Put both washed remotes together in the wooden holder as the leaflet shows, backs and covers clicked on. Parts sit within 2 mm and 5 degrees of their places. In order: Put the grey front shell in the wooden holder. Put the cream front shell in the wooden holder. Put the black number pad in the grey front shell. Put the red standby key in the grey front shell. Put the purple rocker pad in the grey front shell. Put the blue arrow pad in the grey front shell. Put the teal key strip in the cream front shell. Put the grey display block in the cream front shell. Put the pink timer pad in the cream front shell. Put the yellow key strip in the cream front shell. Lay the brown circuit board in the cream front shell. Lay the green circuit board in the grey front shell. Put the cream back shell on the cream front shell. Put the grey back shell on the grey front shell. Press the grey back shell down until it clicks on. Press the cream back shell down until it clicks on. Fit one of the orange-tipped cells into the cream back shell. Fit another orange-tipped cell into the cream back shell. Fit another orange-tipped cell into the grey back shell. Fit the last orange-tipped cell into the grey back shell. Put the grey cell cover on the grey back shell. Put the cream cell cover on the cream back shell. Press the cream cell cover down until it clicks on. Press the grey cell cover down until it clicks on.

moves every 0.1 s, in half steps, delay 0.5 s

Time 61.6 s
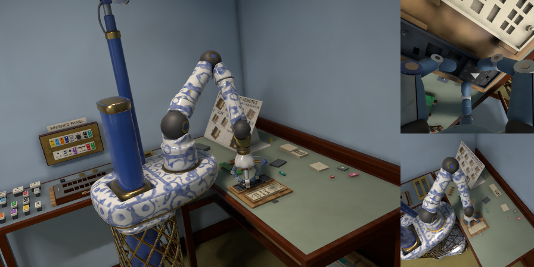C520 R527684582501600500410500456041t500472632i525512632m474512633e503554624

Rt500498500i497501499m504500499
Rt500497500i500503500m500503500
Rt500496501i502504501m497504501
Ri503504501m497504501
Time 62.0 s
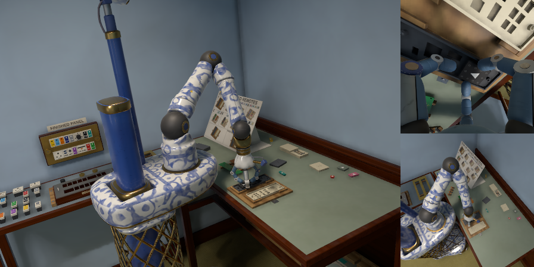C520 R526684583501600500410500456041t500472632i525512632m474512633e503555625

Ri503503501m497503501
Ri503503501m497503501
hold
hold
